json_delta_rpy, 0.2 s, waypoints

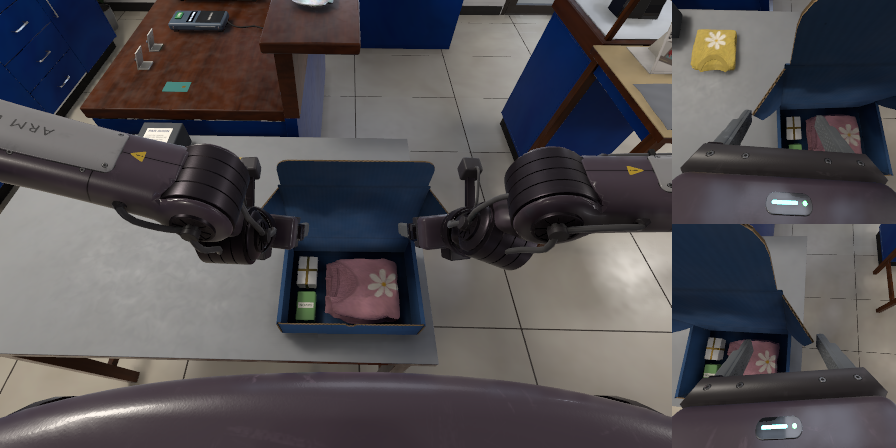R 431 -173 229, 58 7 -81, 12 -99 0, 92. L 433 106 228, 58 -8 -81, -13 -99 0, 92. Base. Head 0 57. Camera 125 -1 716, 54 0 -84, 0 -100 0

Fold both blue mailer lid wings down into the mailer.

{"right": {"position": {"x": -3.8, "y": 9.4, "z": 0.2}, "rotation": {"roll": 0.0, "pitch": 0.1, "yaw": 1.0}, "grip": 0.81}, "left": {"position": {"x": -2.7, "y": -9.1, "z": -0.7}, "rotation": {"roll": 0.0, "pitch": 0.1, "yaw": -1.5}, "grip": 0.81}, "base": {"forward": 0.0, "left": 0.1, "turn_left": 0.0}}
